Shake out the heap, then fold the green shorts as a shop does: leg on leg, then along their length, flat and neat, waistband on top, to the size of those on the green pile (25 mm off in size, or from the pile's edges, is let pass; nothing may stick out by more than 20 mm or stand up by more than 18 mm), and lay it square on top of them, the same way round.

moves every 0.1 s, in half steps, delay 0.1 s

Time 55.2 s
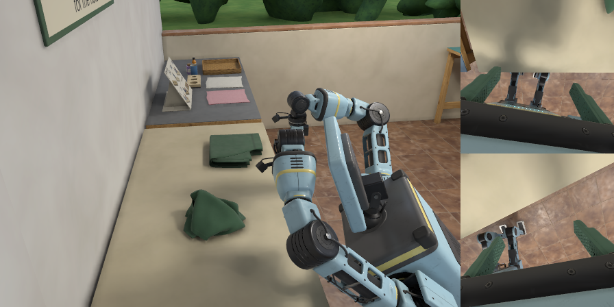C528 R557687604499600500516500599110e631653611 L536679504500600501516499599110e541661436

hold
R500496500 L500496500
R501488499e500494506 L503488500e503488500
R503476500e502484510 L503476500e507474498
R503466500e500472508 L503466500e510464498
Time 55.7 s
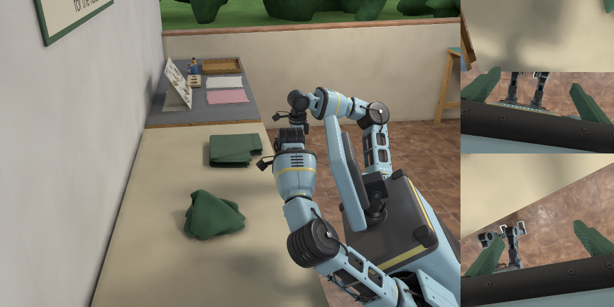C528 R557685604499600500516501599110e631652611 L537677504500600501516499599110e542660436

R501458499e500464506 L503458500e510460501
R500450500e500458503 L500450500e513454504
R500446500e500456500 L500446500e514452505
R500454500501500501500e501458499 L500454500500500503500e511456502
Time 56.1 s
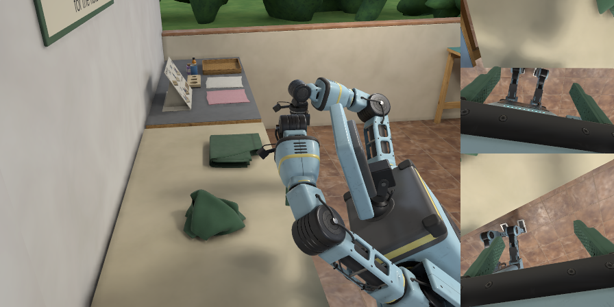C528 R557674604499600500516501599110e631644612 L537666504500600501516499599110e544651437

R500462500e503462500 L500462500e508460500
R500460500e500462500 L499460499500500500500e508460500
R499458501e501460499 L499458499e510458501
R499462501e501460499 L500462500e508460500
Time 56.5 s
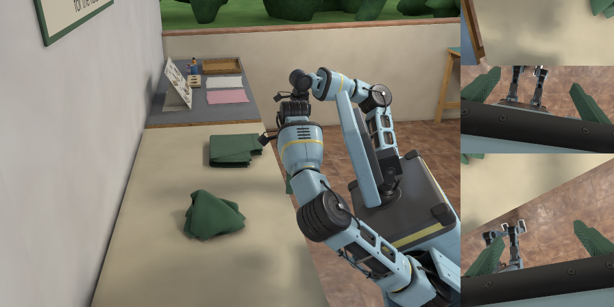C528 R557664604499600500516500599110e631633612 L537655504500600501516499599110e547639437

R500462500e500460500 L500462500e509460503
R500460500e500462500 L499460501e509460503
R500458500e499462499 L499458501e509460503
R500458500e500460497 L500458500e510458501
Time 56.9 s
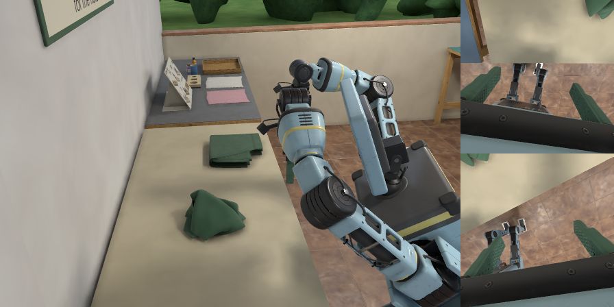C528 R557656604499600500516500599110e631627612 L537648504500600501516499599110e549632437

R499462499e500462497 L500462500e508460500
R499460499e499462499 L500460500e509460503
R500460500e499462499 L500460500e509460503
R499462501e500464500 L500462500e507462501
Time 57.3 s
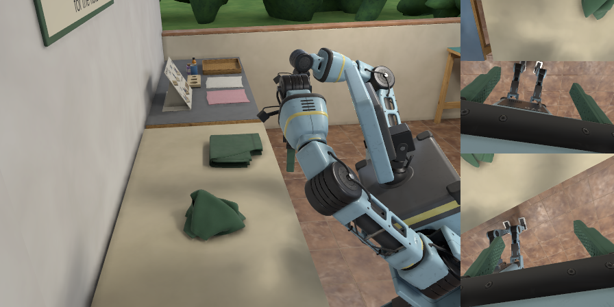C528 R557647604499600500516500599110e630618611 L537638504500600501516499599110e551623438

R499462501e500462500 L500462500e507462501
R500464500e500462500 L497464500e507462501
R499470499e500466503 L497470500e504464498
R497482500499500499500e499474504 L497480500e500472497
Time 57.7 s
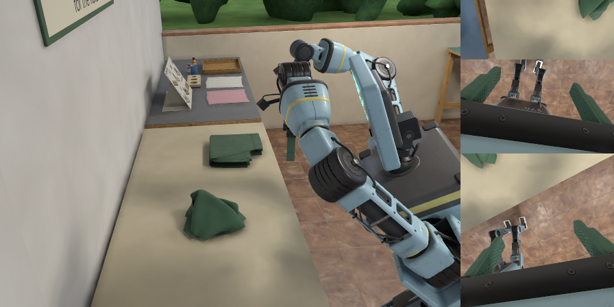C528 R557638604499600500516500599110e630610611 L537630504500600501516499599110e552614438

Re497486503 Le499486499
R499500501 L497500500500500497500
L500500500
hold
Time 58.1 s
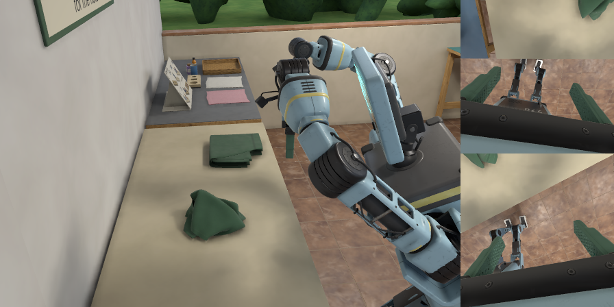C528 R556637604500600499516501599110e630606612 L536629504501600501516499599110e552611438

hold
hold
B500499500
B501497501
B501493502
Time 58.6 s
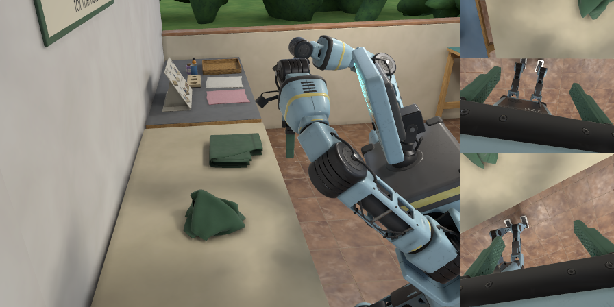C528 R557637604499600500516501599110e630606612 L536629504501600501516499599110e552611438

B502490503
B502487504
B503484504
B503481505
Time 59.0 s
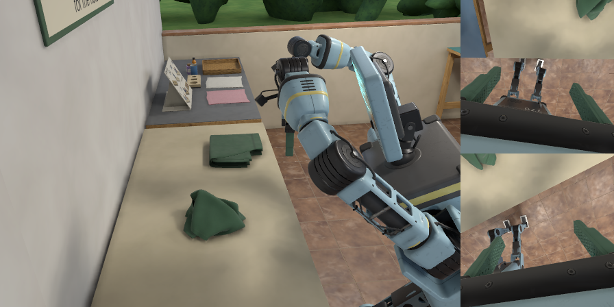C528 R555637608499600500515501599110e629606616 L536629507501600501516499599110e552611441

B503478506
B504476507
B505474507
B505471508
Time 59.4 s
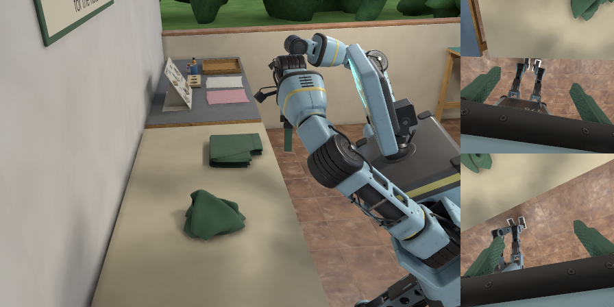C528 R553637616499600500513501599110e626606625 L536629515501600501514499599110e553611449

B505469509
B506468509
B506466509
B506465510
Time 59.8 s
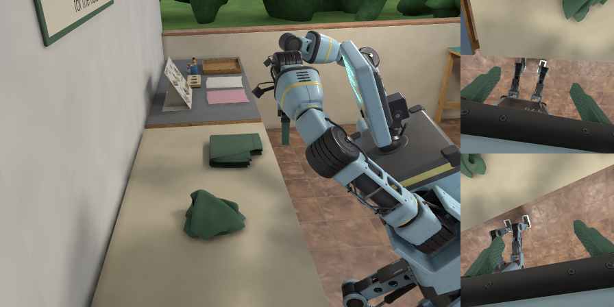C528 R550637627499600500511501599110e622606638 L535629526501600501511499599110e554611461

B506463511
B507463511
B507462510
B507462510
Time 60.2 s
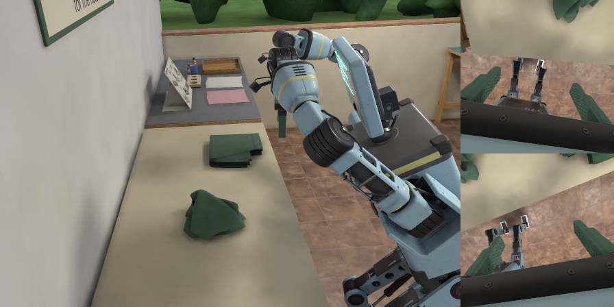C528 R545637641499600499507501600110e617606654 L533629539501600501508499600110e554611474

B507461511
B507461511
B506462511
B506463511
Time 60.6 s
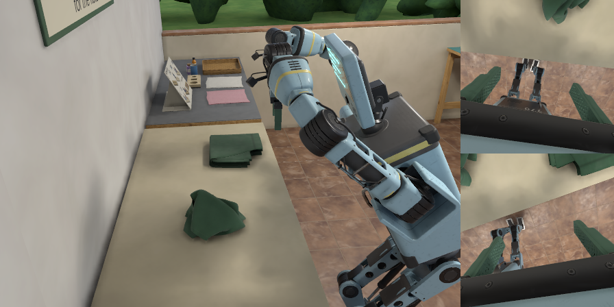C528 R539637655499600499504501600110e611606670 L531629552501600501505499600110e554611489

B506464510
B506465510
B506466509
B506468509
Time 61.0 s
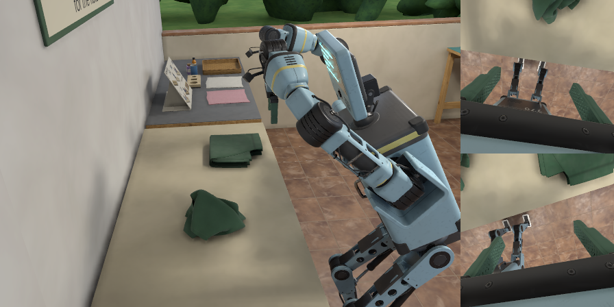C528 R534637668499600499501501600110e605606686 L529629565501600501501499600110e554611502

B506470509
B505471508
B504474507
B504477506
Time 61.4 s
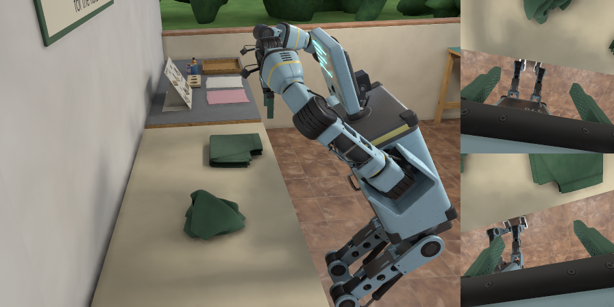C528 R529637678500600499498501600110e599606698 L526629576501600501499499600110e553611514

B504479506
B503482505
B502485505
B502488504
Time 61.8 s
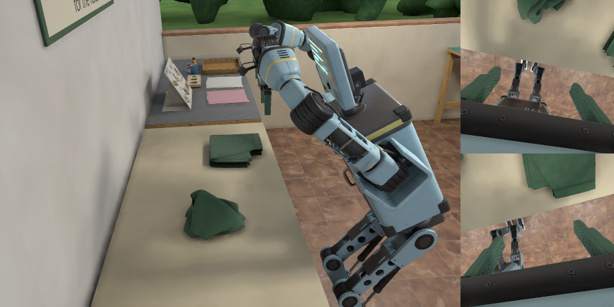C528 R525637686500600499496501600110e595606707 L525629583501600501497499600110e553611522

B502491502
B501494501
hold
hold
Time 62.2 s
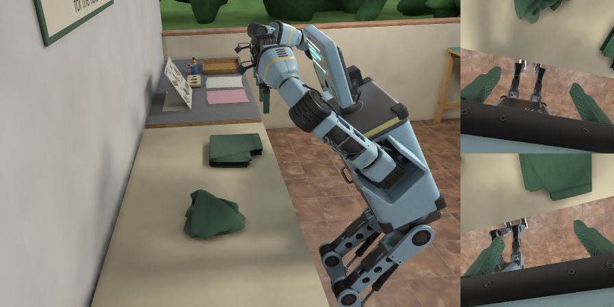C528 R523637689500600499496501600110e594606711 L524629587501600501496499600110e552611525

hold
hold
hold
hold
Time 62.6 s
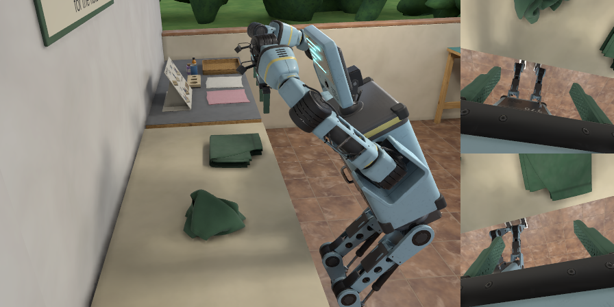C528 R523637689499600499495501600110e594606711 L524629586501600501496499600110e553611525

hold
hold
L498514476506508511500
L494530453512518519500
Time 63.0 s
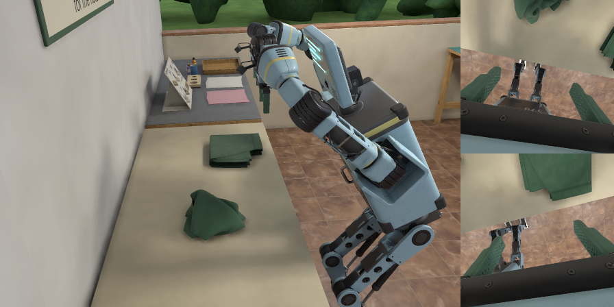C528 R523637690499600499496501600110e594606711 L524630585497600502499498600110e552612521

L494534442513522524500
L495532444513522524500
L497532448513522524500
L496532449513520524500
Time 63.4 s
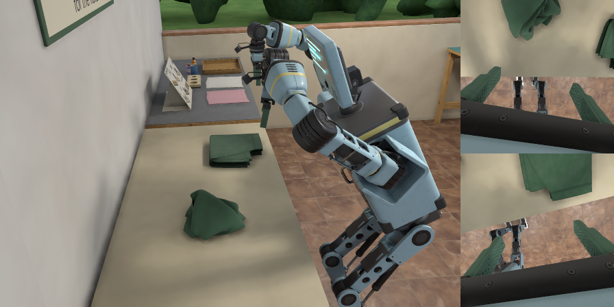C528 R523637689499600499495501600110e594606711 L523637574482598513514490598110e552617504

L494532448513520524500e523542409
L496530446513522524500
L497530448515520522500
L497530448515520522500
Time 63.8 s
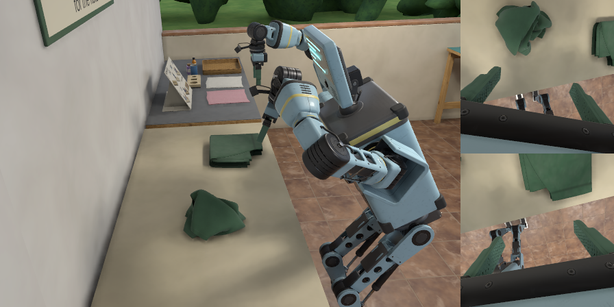C528 R523637689499600499495501600110e594606711 L521643563468591527532484593110e557627484

L497530448513522524500
L497530448513522524500
L498530449512520522500
L498530449513520524500
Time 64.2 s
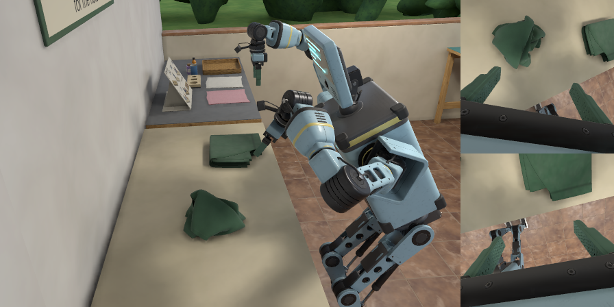C528 R523637689499600499495501600110e594606711 L521650551457580542550482585110e566641466

L498528449513520524500
L498528449513520524500e586550446
L500530448513520524500e595544452
L500530448515522522500
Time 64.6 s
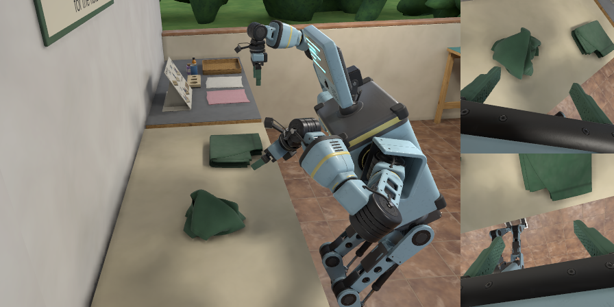C528 R523637689499600499495501600110e594606711 L520657539451566557566484574110e583654452

L500528448513522524500
L501528449513520524500
L501528449512520522500
L500528448513522524500
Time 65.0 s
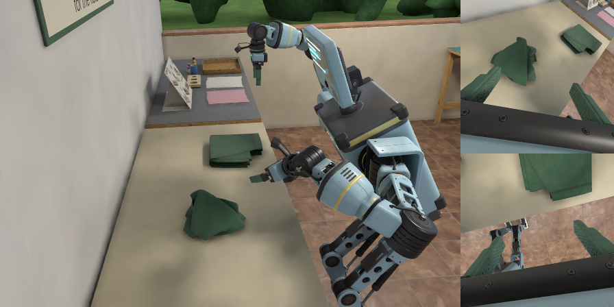C528 R523637689499600499495501600110e594606711 L520663528451550571579490561110e603662446

L501530446513522524500
L501528449512520522500
L500516470508512515500
hold
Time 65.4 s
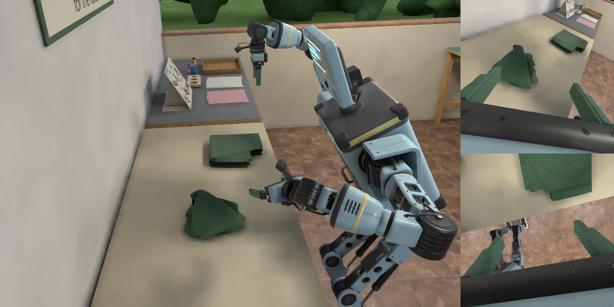C528 R523637689499600499496501600110e594606711 L520669516455535582588499548110e615662444

hold
hold
hold
hold
hold
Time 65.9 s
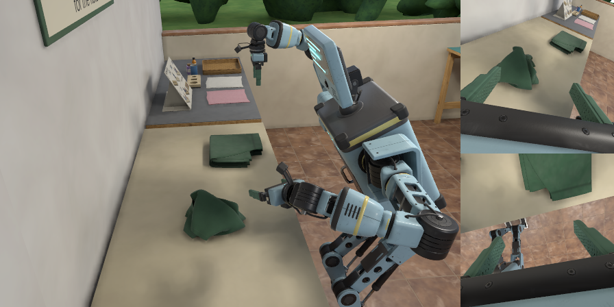C528 R523637689500600499495501600110e594606711 L520669516455534583588500547110e616662444

R501502501500498500500
R504504504497496500500
R509506508496492499500
R513508512493490499500e513510512
R516510512492486500500e517512516
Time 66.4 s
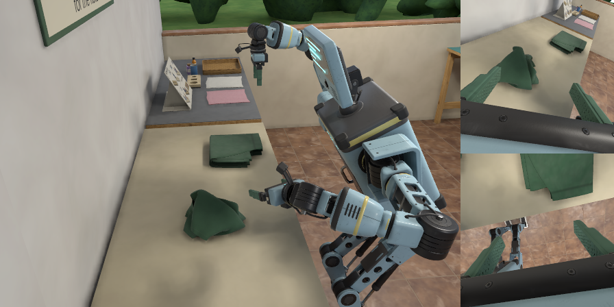C528 R524638690500600498492502600110e594607713 L520669516455534583588500547110e616662444

R519514512490484499500e519518521
R522518515489480500500e521522525
R523522516486476500500e522528529
R527524515483472501500e524534530
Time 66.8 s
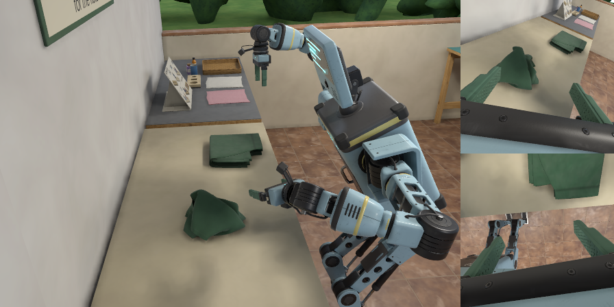C528 R528641693500600490480510597110e599611717 L520669516455534583588500547110e616662444

R529528513482468502500e525540532
R531532510480466503500e525548535
R530536506477464504500e524554536
R528540502475464506500e519560535
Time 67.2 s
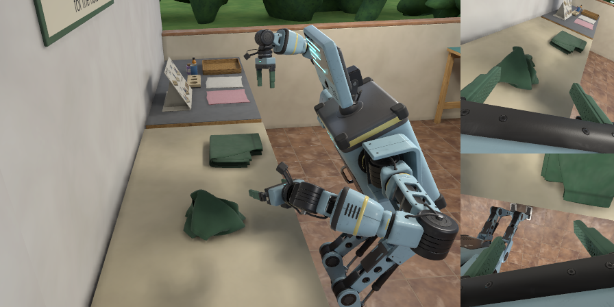C528 R536648696503597475454524585110e605623726 L520669516455534583588500547110e616662444

R528540499475468506500e518566533
R524540495476474505500e514568529
R518538492479482505500e506568525
R511534491482492502500e502564521
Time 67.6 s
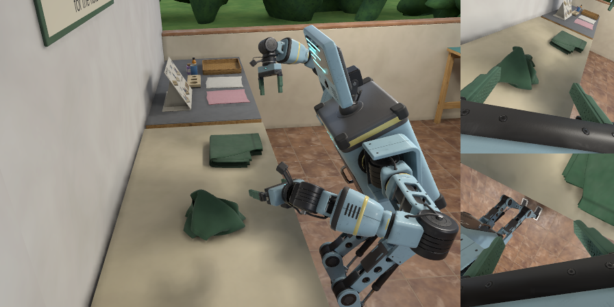C528 R541656696505591460436534569110e608635732 L520669516455534583588500547110e616662444

R505532491484504496500e495562517
R500530492488514492500e491560513
R493526490491522489500e483556509
R488522489494528483500e482556508
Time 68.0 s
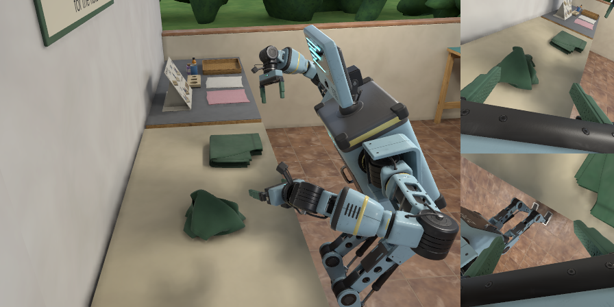C528 R542663694506586449437543565110e607649736 L520669516455534583588500547110e616662444

R484522488497532480500e472550504
R478520482498534479500e467548500
R474518475499534477500e459544497 Le500500500
R471514470501532479500e455536496
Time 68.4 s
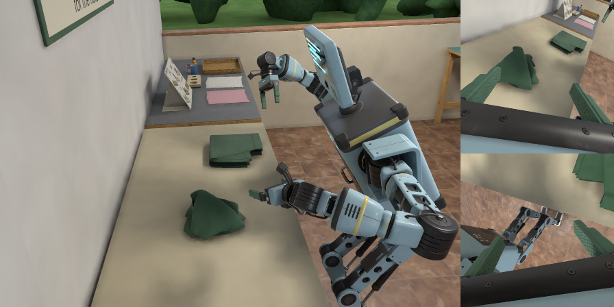C528 R539668691505583444461553575110e601660737 L520669516455534583588500547110e616662444

R465514461502530480500e446532490
R458514455502528480500e437528485
R450512445504524481500e427522478
R440516433504516484500e414516469
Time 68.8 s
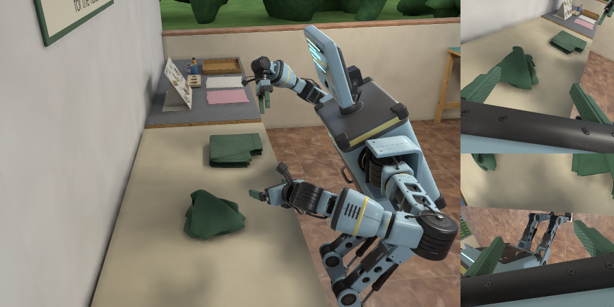C528 R531671683506583444488556582110e589668734 L520669516455534583588500547110e616663444

R432524420504506490500e408510460
R428530410504496496500e409508453
R428536407504486501500e411502446
R432546406506478505500e418502442
